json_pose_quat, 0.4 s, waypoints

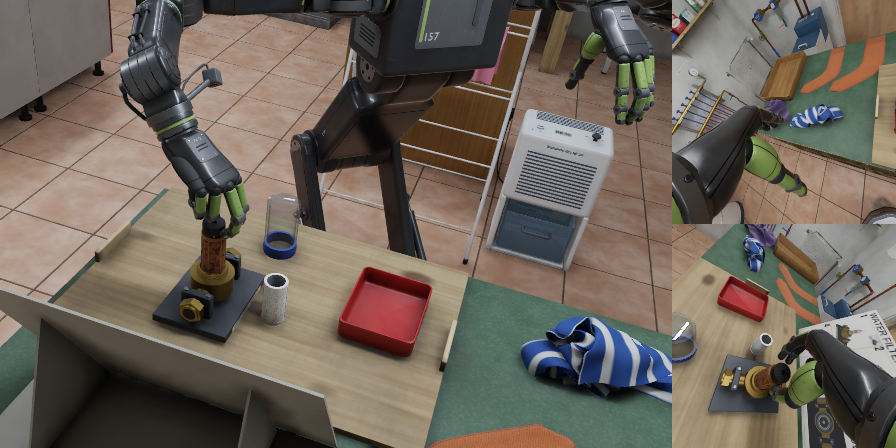R 397 -577 169, 1 2 -100, 87 50 1, 42, tips 15 18 124, 24 75 125, 6 76 125, -10 41 63, -22 39 56. L 504 -12 364, 0 0 -100, -100 0 0, 96, tips 15 12 123, 21 -106 124, 4 -106 125, -13 -107 122, -28 -104 102. Base. Camera 1204 -846 777, -71 41 -57, 42 90 12
{"right": {"position": [0.397, -0.577, 0.169], "rotation": [0.002, -0.502, -0.865, -0.009], "gripper": 0.042, "thumb": [0.015, 0.018, 0.124], "index": [0.024, 0.075, 0.125], "middle": [0.006, 0.076, 0.125], "ring": [-0.010, 0.041, 0.063], "little": [-0.022, 0.039, 0.056]}, "left": {"position": [0.504, -0.012, 0.364], "rotation": [0.000, -0.707, 0.707, 0.002], "gripper": 0.096, "thumb": [0.015, 0.012, 0.123], "index": [0.021, -0.106, 0.124], "middle": [0.004, -0.106, 0.125], "ring": [-0.013, -0.107, 0.122], "little": [-0.028, -0.104, 0.102]}, "base": [0.000, 0.000, 0.000]}

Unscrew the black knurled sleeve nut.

{"right": {"position": [0.398, -0.574, 0.170], "rotation": [0.001, -0.755, -0.656, -0.015], "index": [0.024, 0.076, 0.125], "ring": [-0.010, 0.040, 0.066], "little": [-0.021, 0.039, 0.058]}, "left": {"position": [0.505, -0.011, 0.363]}}
